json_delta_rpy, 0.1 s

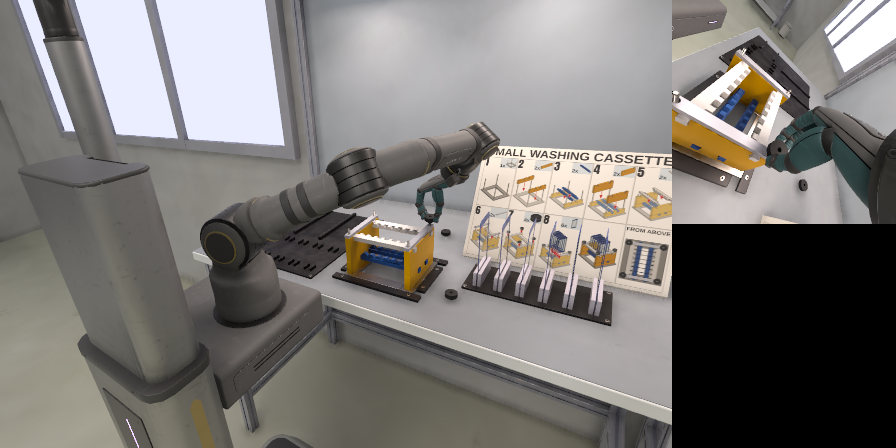R 459 -228 135, 0 0 -100, 23 97 0, 20, tips 13 23 106, 17 56 106, 3 55 105. Base. Camera -356 -546 502, 74 55 -40, 56 -82 -8

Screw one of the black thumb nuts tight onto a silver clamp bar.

{"arm": {"position": {"x": -0.1, "y": 0.0, "z": -1.1}, "grip": 0.06}}
